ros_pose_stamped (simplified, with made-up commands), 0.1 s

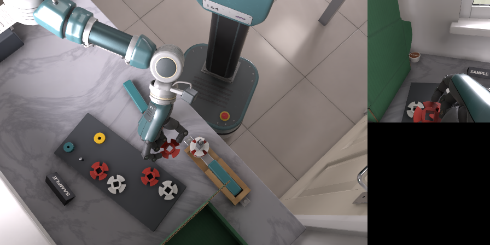R 487 25 142, 26 53 -81, 89 -46 -1, 29, tips 16 16 108, 16 76 108, 6 44 64, -10 42 57, -22 41 52. Camera 609 119 981, -23 -11 -97, -40 92 -1
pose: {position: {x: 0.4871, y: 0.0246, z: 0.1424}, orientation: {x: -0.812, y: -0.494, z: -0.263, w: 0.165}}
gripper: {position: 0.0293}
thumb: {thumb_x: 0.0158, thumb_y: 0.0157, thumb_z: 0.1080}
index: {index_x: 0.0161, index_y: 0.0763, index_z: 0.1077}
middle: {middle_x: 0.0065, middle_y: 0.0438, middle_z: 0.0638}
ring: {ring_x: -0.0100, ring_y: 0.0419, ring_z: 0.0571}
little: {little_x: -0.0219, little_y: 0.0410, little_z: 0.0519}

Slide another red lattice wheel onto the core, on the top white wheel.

pose: {position: {x: 0.4441, y: 0.0442, z: 0.1492}, orientation: {x: -0.850, y: -0.453, z: -0.235, w: 0.132}}
gripper: {position: 0.0142}
thumb: {thumb_x: 0.0157, thumb_y: 0.0214, thumb_z: 0.1068}
index: {index_x: 0.0171, index_y: 0.0693, index_z: 0.1058}
middle: {middle_x: 0.0065, middle_y: 0.0448, middle_z: 0.0628}
ring: {ring_x: -0.0101, ring_y: 0.0427, ring_z: 0.0556}
little: {little_x: -0.0216, little_y: 0.0414, little_z: 0.0512}
